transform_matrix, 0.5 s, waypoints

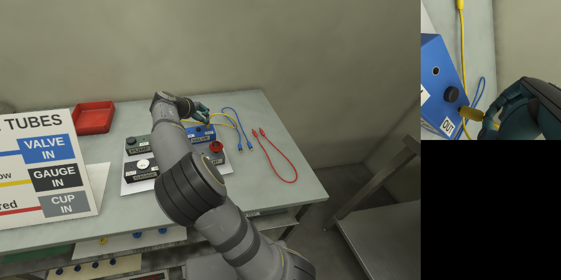R 564 50 89, -13 -69 -71, 98 -19 1, 0, tips 14 32 91, 16 44 92, 5 37 60. Base. Head -10 46. Camera 18 145 559, 68 -12 -72, -17 -98 0
matrix: 0.143 0.981 -0.130 0.564 0.693 -0.193 -0.694 0.050 -0.706 0.009 -0.708 0.089; gripper: 0.000; thumb: 0.014 0.032 0.091; index: 0.016 0.044 0.092; middle: 0.005 0.037 0.060
base: 0.000 0.000 0.000
head: -0.176 0.803

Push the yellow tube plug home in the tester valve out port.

matrix: 0.138 0.981 -0.134 0.563 0.694 -0.193 -0.694 0.048 -0.707 0.003 -0.707 0.071; gripper: 0.001; thumb: 0.018 0.054 0.075; index: 0.021 0.023 0.074; middle: 0.006 0.036 0.056
head: -0.174 0.802
